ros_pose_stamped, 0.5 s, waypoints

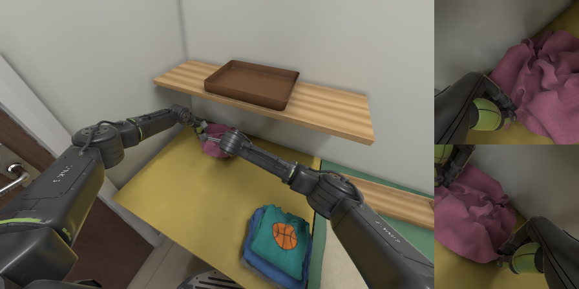R 602 11 33, 9 -2 -100, 98 -17 10, 0, tips 15 38 126, 22 52 126, 4 51 127, -13 47 121, -28 49 109. L 699 167 26, 2 -2 -100, -92 39 -2, 0, tips 15 -39 126, 22 -52 126, 4 -49 126, -13 -47 122, -27 -48 109. Base. Head 8 45. Camera 112 12 583, 69 9 -72, 14 -99 0
right_pose: {position: {x: 0.6019, y: 0.0115, z: 0.0335}, orientation: {x: 0.766, y: 0.642, z: 0.031, w: 0.037}}
right_gripper: {position: 0.0000}
right_thumb: {thumb_x: 0.0154, thumb_y: 0.0378, thumb_z: 0.1263}
right_index: {index_x: 0.0217, index_y: 0.0518, index_z: 0.1260}
right_middle: {middle_x: 0.0040, middle_y: 0.0512, middle_z: 0.1268}
right_ring: {ring_x: -0.0125, ring_y: 0.0467, ring_z: 0.1215}
right_little: {little_x: -0.0277, little_y: 0.0487, little_z: 0.1094}
left_pose: {position: {x: 0.6991, y: 0.1672, z: 0.0262}, orientation: {x: -0.551, y: 0.835, z: -0.011, w: 0.003}}
left_gripper: {position: 0.0000}
left_thumb: {thumb_x: 0.0154, thumb_y: -0.0390, thumb_z: 0.1258}
left_index: {index_x: 0.0220, index_y: -0.0520, index_z: 0.1261}
left_middle: {middle_x: 0.0038, middle_y: -0.0494, middle_z: 0.1258}
left_ring: {ring_x: -0.0127, ring_y: -0.0469, ring_z: 0.1220}
left_little: {little_x: -0.0271, little_y: -0.0484, little_z: 0.1091}
base: {forward: 0.0000, left: 0.0000, turn_left: 0.000}
head: {pan: 0.136, tilt: 0.789}

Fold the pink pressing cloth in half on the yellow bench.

right_pose: {position: {x: 0.5979, y: 0.0116, z: 0.0365}, orientation: {x: 0.765, y: 0.642, z: 0.032, w: 0.039}}
right_thumb: {thumb_x: 0.0163, thumb_y: 0.0604, thumb_z: 0.1184}
right_index: {index_x: 0.0205, index_y: 0.0426, index_z: 0.1221}
right_middle: {middle_x: 0.0046, middle_y: 0.0449, middle_z: 0.1237}
right_ring: {ring_x: -0.0125, ring_y: 0.0475, ring_z: 0.1215}
right_little: {little_x: -0.0276, little_y: 0.0494, little_z: 0.1094}
left_pose: {position: {x: 0.6954, y: 0.1679, z: 0.0307}, orientation: {x: -0.551, y: 0.835, z: -0.014, w: 0.007}}
left_thumb: {thumb_x: 0.0169, thumb_y: -0.0586, thumb_z: 0.1189}
left_index: {index_x: 0.0204, index_y: -0.0415, index_z: 0.1220}
left_middle: {middle_x: 0.0044, middle_y: -0.0442, middle_z: 0.1233}
left_little: {little_x: -0.0275, little_y: -0.0492, little_z: 0.1090}
base: {forward: -0.1175, left: 0.0005, turn_left: 0.032}
head: {pan: 0.135, tilt: 0.791}
